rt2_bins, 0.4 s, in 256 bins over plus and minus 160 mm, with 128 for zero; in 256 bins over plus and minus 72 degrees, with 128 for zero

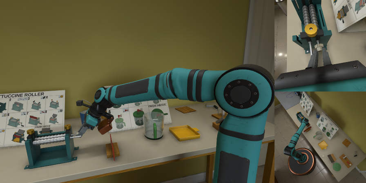R 617 298 99, 31 54 -79, 94 -29 17, 16. Base. Camera -170 430 472, 84 -49 -23, -51 -86 -3

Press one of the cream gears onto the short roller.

0 129 132 128 128 128 128 255 128 128 128
